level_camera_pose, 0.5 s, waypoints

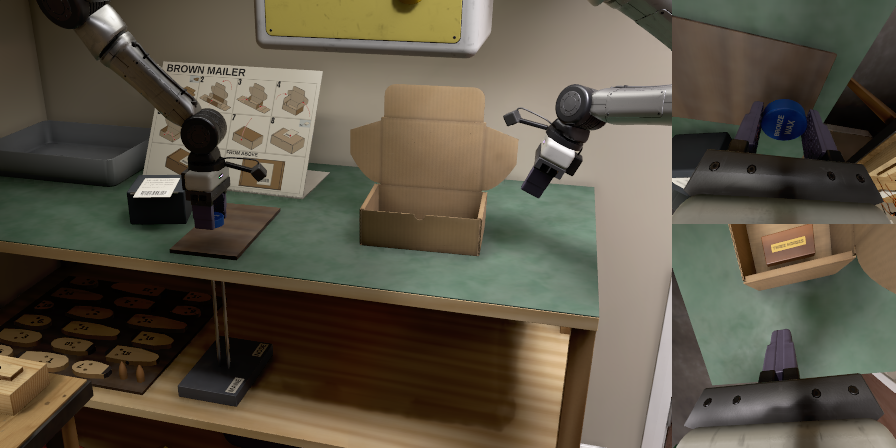R 365 497 1354, -41 91 11, 26 0 97, 0. L -249 565 1386, 0 100 0, -25 0 -97, 49. Base. Camera 1468, 0 39 92, 100 1 0
R591624588459591511526500597000 L438641597500600500475500403049 B500500500

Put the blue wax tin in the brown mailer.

R591624589 L448627602500600500475500403045
